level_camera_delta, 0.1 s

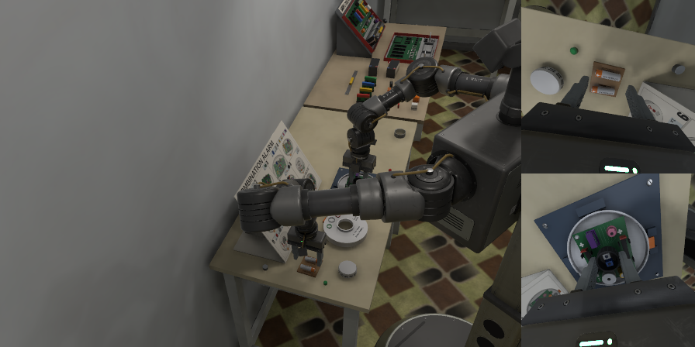R 260 1182 1304, 0 100 0, 88 0 -47, 39. L 45 1176 946, 0 100 0, -91 1 42, 68. Base. Camera 1227, -6 65 76, 100 9 0

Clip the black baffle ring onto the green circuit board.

R500504499500500500491 L500500500 B500500500
